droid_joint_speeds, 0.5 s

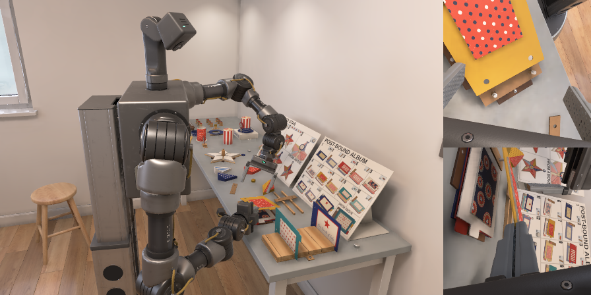R joints -8 8 -39 110 -14 -18 86, 392 77 78, 60 78 -18, 1 22 98, 0. L joints 95 34 -126 96 -56 28 -147, 435 248 98, -41 -23 -88, -83 51 25, 110. Torso joints 794. Base. Camera 89 -984 731, 15 93 -34, 99 -15 1

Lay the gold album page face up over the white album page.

[0.00, -0.06, -0.04, -0.05, 0.02, -0.01, -0.05, 1.00, 0.00, 0.00, 0.00, 0.00, 0.00, 0.00, 0.00, 0.00, 0.000, 0.000, 0.000, 0.000]
